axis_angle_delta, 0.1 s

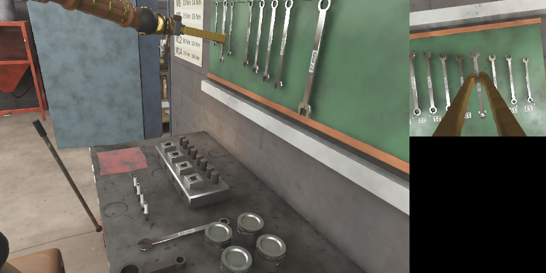R 917 325 597, 98 1 -18, -2 100 -2, 12. Camera 345 -759 689, 39 82 -41, 91 -42 4

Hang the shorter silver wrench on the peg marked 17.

position: 2.0 0.0 0.7; rotation: 0.43 -0.87 -0.26 1.4; gripper: 0.0
